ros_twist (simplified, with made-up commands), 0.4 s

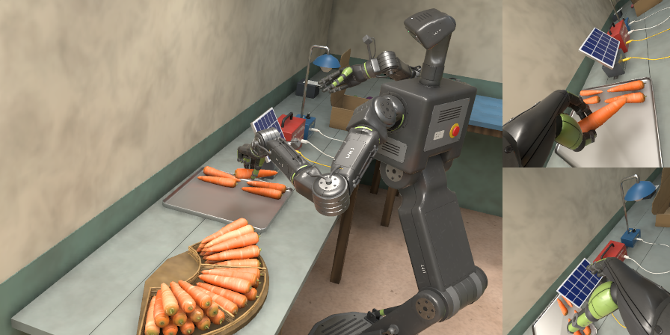R 416 10 388, 30 82 -49, 86 -45 -24, 96, tips 15 -12 123, 21 106 124, 4 106 125, -13 107 122, -28 104 102. L 355 389 151, 20 -6 -98, -90 37 -21, 25, tips 15 -26 124, 24 -66 125, 6 -67 125, -10 -42 57, -22 -41 51. Base. Camera -882 1528 915, 67 -62 -41, -64 -76 9

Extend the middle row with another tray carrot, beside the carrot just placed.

right_twist: {linear: {x: -0.001, y: 0.000, z: 0.000}, angular: {x: 0.00, y: 0.00, z: 0.00}}
right_gripper: {position: 0.096}
right_thumb: {thumb_x: 0.000, thumb_y: 0.000, thumb_z: 0.000}
right_index: {index_x: 0.000, index_y: 0.000, index_z: 0.000}
right_middle: {middle_x: 0.000, middle_y: 0.000, middle_z: 0.000}
right_ring: {ring_x: 0.000, ring_y: 0.000, ring_z: 0.000}
right_little: {little_x: 0.000, little_y: 0.000, little_z: 0.000}
left_twist: {linear: {x: -0.114, y: 0.120, z: 0.012}, angular: {x: 0.19, y: 0.01, z: 0.71}}
left_gripper: {position: 0.010}
left_thumb: {thumb_x: 0.000, thumb_y: 0.000, thumb_z: 0.000}
left_index: {index_x: 0.000, index_y: 0.000, index_z: 0.000}
left_middle: {middle_x: 0.000, middle_y: 0.000, middle_z: 0.000}
left_ring: {ring_x: 0.000, ring_y: 0.000, ring_z: 0.000}
left_little: {little_x: 0.000, little_y: 0.000, little_z: 0.000}
cmd_vel: {linear: {x: 0.000, y: 0.000}, angular: {z: 0.000}}
